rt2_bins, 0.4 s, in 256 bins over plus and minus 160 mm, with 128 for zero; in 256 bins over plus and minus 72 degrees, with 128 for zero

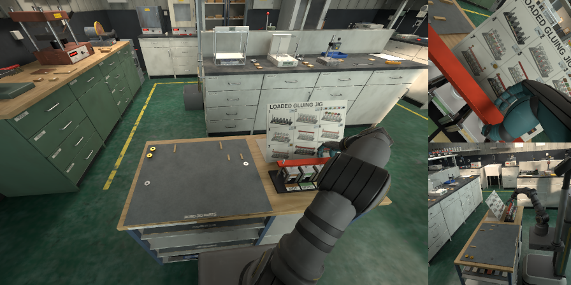R 432 -371 126, -5 -7 -100, 100 4 -6, 37, tips 13 14 105, 17 64 106, 4 64 106. Base. Camera 23 149 632, 74 -8 -67, -10 -99 0

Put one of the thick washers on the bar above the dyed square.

0 128 128 142 128 128 128 138 128 128 128 128 128 128 128 128 128 128 128 128
